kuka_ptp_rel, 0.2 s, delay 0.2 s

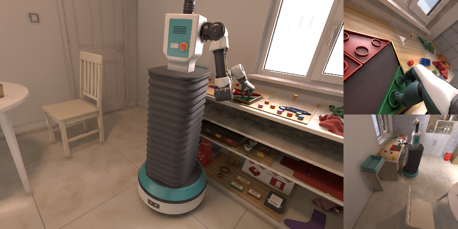R joints -11 18 121 -17 -92 64, 337 -385 841, 1 -1 -100, 49 -87 1, 11, tips 15 29 124, 15 65 126, 7 45 64, -10 42 57, -22 41 52. Torso joints 360. Base. Camera -1063 -486 1215, 82 41 -40, 48 -88 7

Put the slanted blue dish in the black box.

PTP_REL {A1 0.25, A2 9.32, A3 0.31, A4 7.54, A5 -4.25, A6 8.76}
GRIP(18.6)
SET_index({index_x 0.0, index_y -0.9, index_z -0.5})
SET_middle({middle_x 0.0, middle_y -0.1, middle_z 3.9})
SET_ring({ring_x 0.1, ring_y -1.5, ring_z 2.9})
SET_little({little_x 0.5, little_y -1.0, little_z 1.2})
